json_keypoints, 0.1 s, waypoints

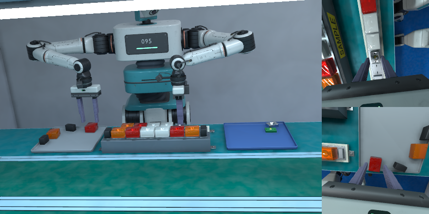R 298 -280 59, 0 0 -100, -13 -99 0, 56. L 356 144 60, 1 0 -100, -100 3 -1, 41. Base. Camera 1877 177 659, -94 -7 -33, -5 100 -7
{"right": {"points": [297.5, -280.5, 178.6, 303.0, -242.3, 58.7, 292.7, -317.9, 58.4]}, "left": {"points": [355.7, 143.7, 180.1, 325.7, 145.0, 59.9, 387.1, 143.3, 60.2]}, "base": [0.0, 0.0, 0.000]}

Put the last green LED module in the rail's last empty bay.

{"right": {"points": [297.0, -279.5, 178.8, 302.6, -241.9, 58.7, 292.1, -317.4, 58.8]}, "left": {"points": [361.7, 201.6, 190.6, 332.2, 196.0, 70.5, 392.4, 208.4, 70.8]}, "base": [0.1, -0.1, 0.000]}
